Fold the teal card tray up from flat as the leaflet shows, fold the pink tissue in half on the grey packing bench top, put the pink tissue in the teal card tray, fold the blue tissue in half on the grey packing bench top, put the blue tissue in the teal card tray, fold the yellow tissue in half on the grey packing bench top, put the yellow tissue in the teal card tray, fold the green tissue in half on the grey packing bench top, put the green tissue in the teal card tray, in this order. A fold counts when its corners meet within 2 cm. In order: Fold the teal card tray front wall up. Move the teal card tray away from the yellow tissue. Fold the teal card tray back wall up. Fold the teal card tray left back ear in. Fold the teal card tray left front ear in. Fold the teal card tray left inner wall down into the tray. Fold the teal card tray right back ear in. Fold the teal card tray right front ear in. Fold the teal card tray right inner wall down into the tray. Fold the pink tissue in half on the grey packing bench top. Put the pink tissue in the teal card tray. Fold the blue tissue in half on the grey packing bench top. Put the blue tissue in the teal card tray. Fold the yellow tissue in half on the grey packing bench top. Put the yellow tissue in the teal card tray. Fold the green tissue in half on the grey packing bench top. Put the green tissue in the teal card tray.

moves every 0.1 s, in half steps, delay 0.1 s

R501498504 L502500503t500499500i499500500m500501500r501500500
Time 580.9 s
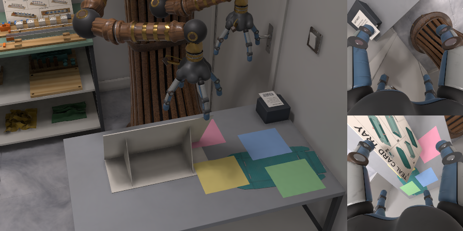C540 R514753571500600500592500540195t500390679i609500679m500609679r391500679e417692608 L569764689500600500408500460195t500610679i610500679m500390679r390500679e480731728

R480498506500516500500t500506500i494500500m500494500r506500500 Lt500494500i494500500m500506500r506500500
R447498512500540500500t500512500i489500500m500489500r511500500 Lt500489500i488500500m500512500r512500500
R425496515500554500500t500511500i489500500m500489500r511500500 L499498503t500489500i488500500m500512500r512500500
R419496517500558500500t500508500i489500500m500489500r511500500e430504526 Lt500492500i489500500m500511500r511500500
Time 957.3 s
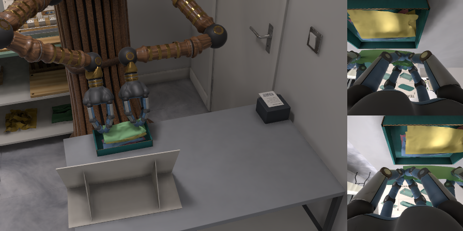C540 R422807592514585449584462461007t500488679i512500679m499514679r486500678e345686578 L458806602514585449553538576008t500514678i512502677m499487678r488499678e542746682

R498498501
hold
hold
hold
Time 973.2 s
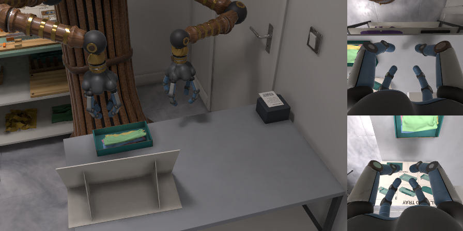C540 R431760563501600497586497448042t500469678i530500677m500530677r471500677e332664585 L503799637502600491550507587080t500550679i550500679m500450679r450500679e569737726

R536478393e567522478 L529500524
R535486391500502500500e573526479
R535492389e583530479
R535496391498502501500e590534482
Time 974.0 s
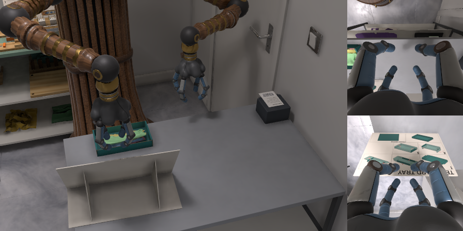C540 R447754513501600501585500447049t500466679i534500678m500534678r465500679e364675577 L514800645503600492549506587080t500550679i550500679m500450679r450500679e572735736

R516524445497502502500
R507512475
R501502497496500501500
L498498504
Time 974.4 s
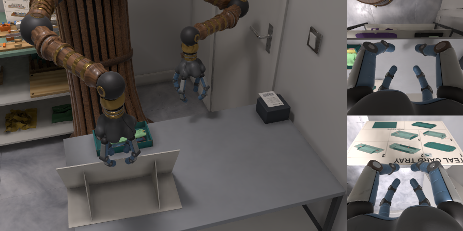C540 R451759502500600502584501446049t500466679i534500678m500534679r465500679e379682577 L515800645502600492549506587080t500550679i550500679m500450679r450500679e572735736

hold
hold
R498500501
R498500501 L499500498
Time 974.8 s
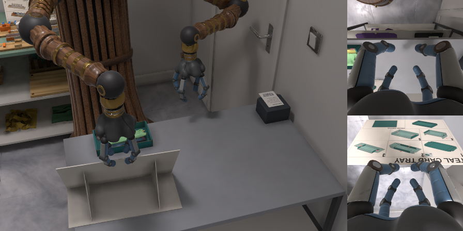C540 R451758502500600500584500446049t500466679i534500678m500534679r465500679e378681577 L514800645503600492549506587080t500550679i550500679m500450679r450500679e572735737

R497500502 L499500498
hold
hold
hold
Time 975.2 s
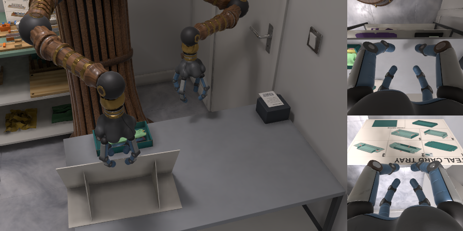C540 R451759501500600500584500446049t500466679i534500678m500534679r465500679e378682577 L515800644502600492549506587080t500550679i550500679m500450679r450500679e572735736

R492520517 L498498501
R485542532
R485548532
R489540527t500503500i498500500m500498500r502500500
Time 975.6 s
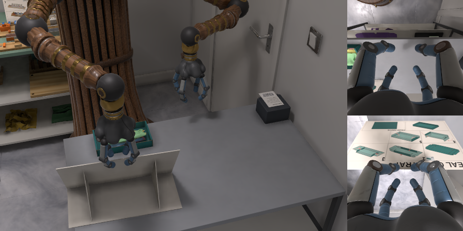C540 R450764505500600500584500446049t500466679i534500678m500534679r465500679e373683577 L515800644502600492549506587080t500550679i550500679m500450679r450500679e572735736

R494534523t500505500i496500500m500496500r505500500e490516500
R496528519t500505500m500496500e496514501
R499514513t500505500i496500500m500496500r505500500e507510500
Rt500505500i496500500m500496500r505500500
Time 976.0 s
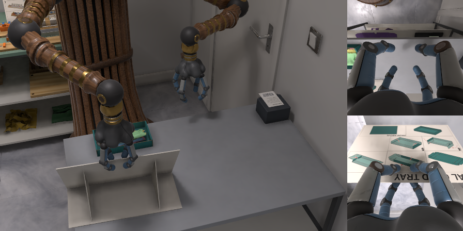C540 R448771509500600500584500446043t500469679i532500678m500532679r468500679e368685576 L514800644502600492549506587080t500550679i550500679m500450679r450500679e572735736

Rt500505500i496500500m500496500r505500500
Rt500505500i496500500m500495500r505500500
Rt500505500i496500500m500495500r505500500
Rt500505500i496500500m500495500r505500500
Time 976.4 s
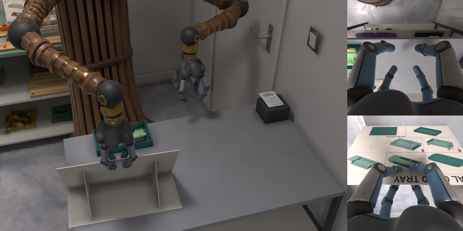C540 R448772510500600500584500446031t500476679i527500679m500527679r474500679e368685576 L514800644502600492549506587080t500550679i550500679m500450679r450500679e572735736

Rt500505500i496500500m500495500r505500500
Rt500505500i496500500m500495500r505500500
Rt500505500i495500500m500495500r506500500
Rt500500499i495500500m500495500r506500500
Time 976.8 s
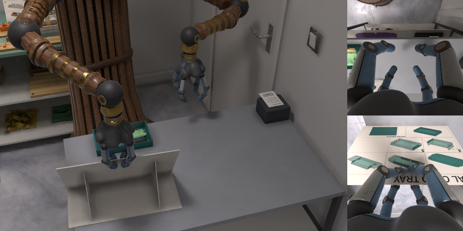C540 R448772510500600500584500446019t500482679i522500679m500521679r480500679e368685576 L514800644502600492549506587080t500550679i550500679m500450679r450500679e572735736

Ri495500500m500495500r506500500
Ri495500500m500494500r501500499
Ri500501500m500494500
R497500502t500505498i492501495m500492495r511500494
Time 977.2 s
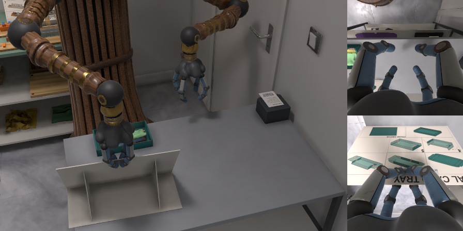C540 R448772510500600500584500446014t500482678i518499680m500516680r484500680e368685576 L514800644502600492549506587080t500550679i550500679m500450679r450500679e572735736

R497500502t500515492i478501486m501478485r525500486
Rt500522486i467501477m501469475r535500476
Rt500516490i476504485m501474482r527498482
Rt500518489i477506485m501471479r530497479
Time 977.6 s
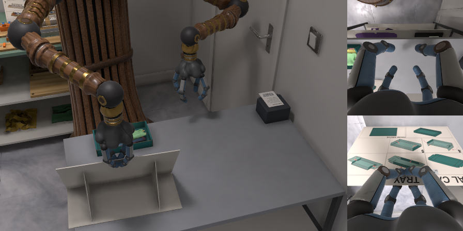C540 R448773510500600501584500446008t500485677i513496676m499513678r487502678e369686576 L514800644502600492549506587080t500550679i550500679m500450679r450500679e572735736

Rt500519487i475507482m501468475r533496475
R499496503t500522485i472507479m501465472r536496472
hold
Ri472508479
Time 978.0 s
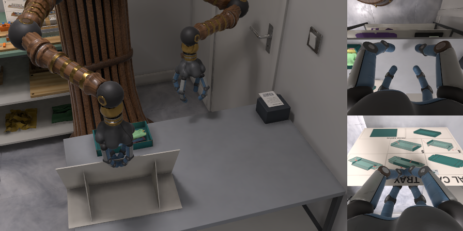C540 R448772510500600502584501446007t500487677i512496676m499513678r488502678e369686576 L514800644502600492549506587080t500550679i550500679m500450679r450500679e572735736

hold
hold
R495488521i472509480r537495471
R491476543
R485470559i473510480
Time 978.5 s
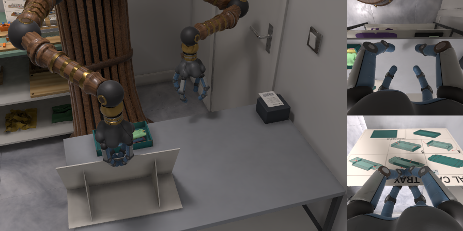C540 R448771511499600502584501446006t500487676i512496676m499513678r488502678e368685576 L514800644502600492549506587080t500550679i550500679m500450679r450500679e572735736

R483468567e450466505
R482472573i472511480m499466474e451466507
R482476573m498467474r534495473e454474507
R485482566e466478507
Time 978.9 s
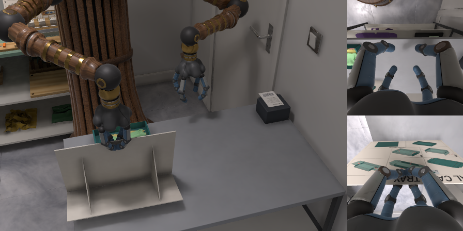C540 R445766523500600500584500446004t500488676i512497676m500511677r490501677e356677577 L514800644502600492549506587080t500550679i550500679m500450679r450500679e572735736

R488482557
R504464548
R521446541502498499500i474511481m497468475
R536448546e524474503
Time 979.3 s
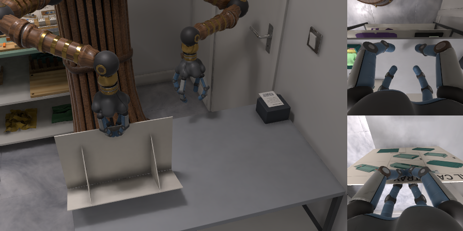C540 R443761538500600500584500446003t500488676i511497676m501511677r490501677e349672579 L514800644502600492549506587080t500550679i550500679m500450679r450500679e572735736

R545462554500498500500e534478501
R549474561500496500500e540486499
R549482561e540492499
R549488561500498500500e540496499
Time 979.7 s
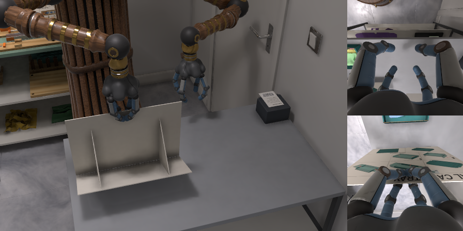C540 R453753548500600500585500448003t500488676i511498676m501511677r490501677e354666580 L514800644502600492549506587080t500550679i550500679m500450679r450500679e572735736

R547492562500498500500i474512481m496468475r534495472e542500498
R549500564e547504497
R549504561502498499500e548504499
R549510561502496499500e548508499
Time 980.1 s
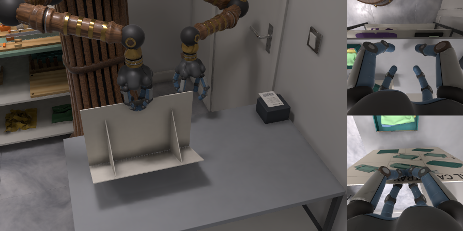C540 R464752562500600500586500449003t500488676i511498676m500511677r490501677e362665580 L514800644502600492549506587080t500550679i550500679m500450679r450500679e572735736

R545516559e549514498
R537524550500498500500e542516498
R528526537499498498500i475513481m495468475e535518498
R516524523499498498500e525520497
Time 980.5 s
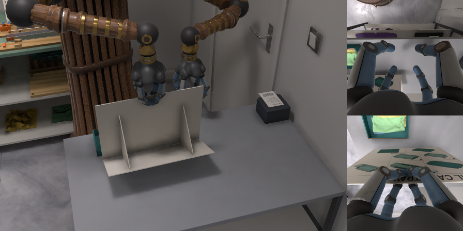C540 R473756573500600500587500450003t500488676i511498676m500511677r490501677e371666579 L515800644502600492549506587080t500550679i550500679m500450679r450500679e572735736

R505520511e515518497
R499520506e508516497
R497518502e505516497
R498512497e506512498
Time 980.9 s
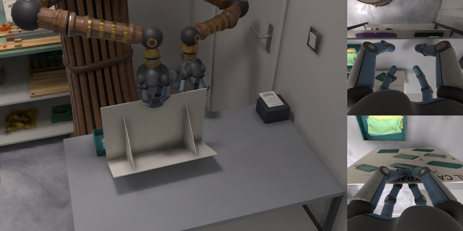C540 R477762577500600500587500451003t500488676i511498676m500511677r490501677e374669579 L515800644502600492549506587080t500550679i550500679m500450679r450500679e572735736

R501504487t500520485i476514482m495468475r535494471
R506502477
R508502465
R510506452
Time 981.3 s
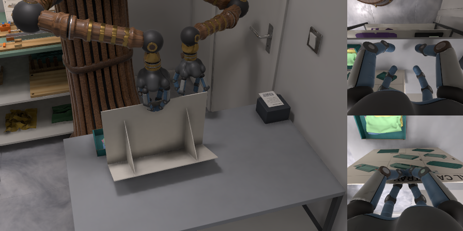C540 R477764575500600500587500451003t500488676i511498676m500511677r490501677e375671579 L515800644502600492549506587080t500550679i550500679m500450679r450500679e572735736

R514510442m494469476e526522499
R515516441m494470477e532522500
R515520441e532528500
R513522448e529532500
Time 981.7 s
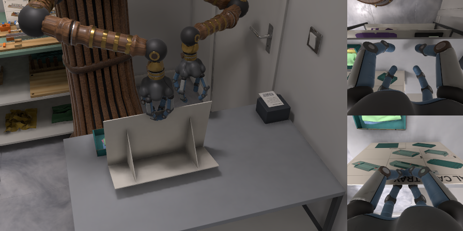C540 R481766562500600501588501452003t500489675i511498675m499512677r490502677e380675578 L515800645502600492549506587080t500550679i550500679m500450679r450500679e572735736

R509522453t500518487i476515483m496468475r537492469e527526501
R507520461e526520502
R505518472i476516483m496467475r538491468
R501512487
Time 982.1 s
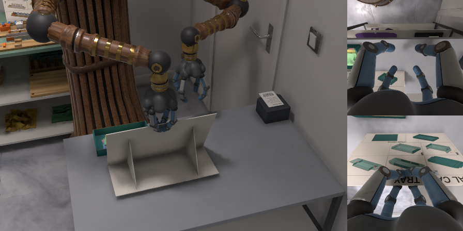C540 R484770551500600502588501452004t500489675i511498675m498513678r488503678e385680579 L515800644502600492549506587080t500550679i550500679m500450679r450500679e572735736

R498506497i477517484
Rr539490467
hold
R496500508i477518484m497466474
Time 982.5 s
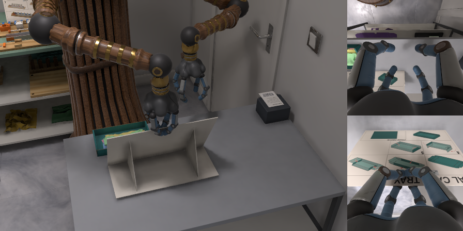C540 R485771549500600502588501452004t500490675i511498675m497513678r488503678e386681579 L515800645502600492549506587080t500550679i550500679m500450679r450500679e572735736

R490484531
R482466556r540490466
R476462575m497464471e468462500
R475468583m497465472e472460502
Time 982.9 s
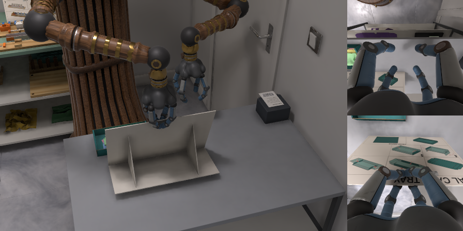C540 R483768555500600501588501452003t500490675i511498675m498512678r489502678e383678578 L515800644502600492549506587080t500550679i550500679m500450679r450500679e572735736

R475480580m496467475r538492467e477472501
R476484577i479515485m497469477e481482501
R470482574m497469476e477480501
R470480569t500518487r538493468e480482502
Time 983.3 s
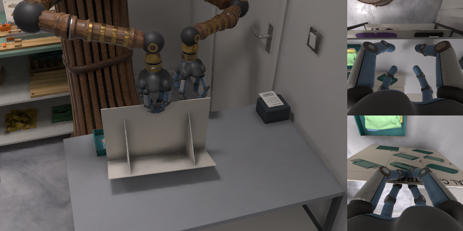C540 R478763574500600499587499451003t500490675i510501675m498512677r489501677e376671579 L515800644502600492549506587080t500550679i550500679m500450679r450500679e572735736

R479484544e488492501
R490496521e500502500
R497506507t500519487i480514486m497468476e506508498
R500512500e508514497
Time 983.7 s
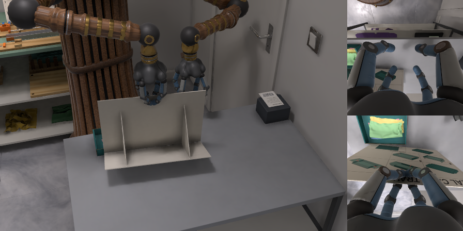C540 R474761582500600499587499451003t500490675i510501675m498512677r489501677e372668579 L514800645502600492549506587080t500550679i550500679m500450679r450500679e572735736

R500508493e506510498
R502504482
R507500468
R511504456t500519486i481513487m498469477
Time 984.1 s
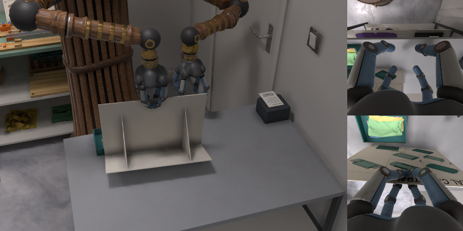C540 R475764579500600500587500451003t500490675i510501676m498512677r489501677e373669579 L515800644502600492549506587080t500550679i550500679m500450679r450500679e572735736

R515508441e525524497
R517512433e530522498
R517514433t499520485i481513487m498468476e529522500
R515518441
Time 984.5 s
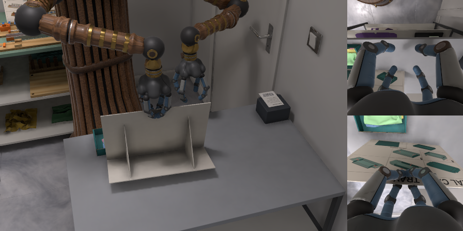C540 R479766565500600501587501452003t500490675i511500676m497512677r489501677e377673578 L514800644502600492549506587080t500550679i550500679m500450679r450500679e572735736

R513518448
R512520453t499520485m499469477
R513518462t499520485r540493466
R508514473
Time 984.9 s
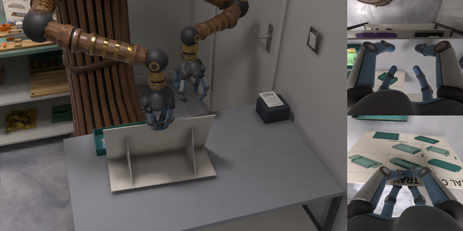C540 R482770554500600502588501452003t500490674i511500676m496513678r487502678e382679578 L514800644502600492549506587080t500550679i550500679m500450679r450500679e572735736

R504508485
Rt499519485m501467476r541492465
Rt499520485i481513488m502467476
Rt498520485
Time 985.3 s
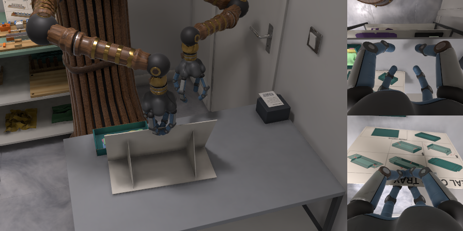C540 R483772551500600502588501452003t500491674i511500675m495514679r487503679e384682578 L514800644502600492549506587080t500550679i550500679m500450679r450500679e572735736

R498498501500500500500t498519486
Rt498519485r542492464
R498498501t498519485i481512488
Rt498520485m502467475
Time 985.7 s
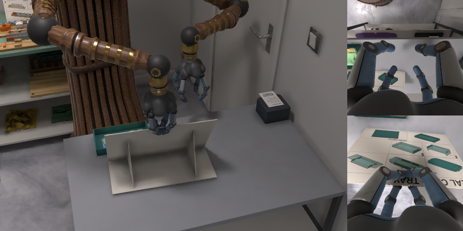C540 R483772551500600504588503452003t500491674i511500675m496514679r487503679e385683578 L515800644502600492549506587080t500550679i550500679m500450679r450500679e572735736

R497500502t498517488i483509490m502471480r537494470
Rt499507496i493504497m501487493r517496490
Rt500499500i501500500m500501500r500499500
Rt500498500i502501500m501502500r499499500
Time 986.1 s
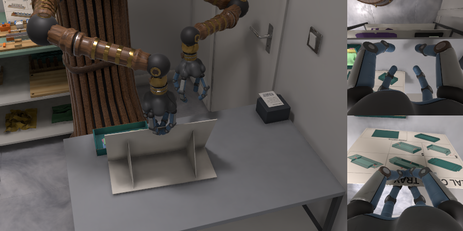C540 R483772551500600504588502452004t500491674i511500676m496514679r486503679e384682578 L515800645502600492549506587080t500550679i550500679m500450679r450500679e572735736

Rt500497499i503501500m501502499r498499499
Rt500498499i503500500m501502499r498499499
Rt500495500i505500500m500504499r495499499
Rt500487503i512499502m502513500r486499500
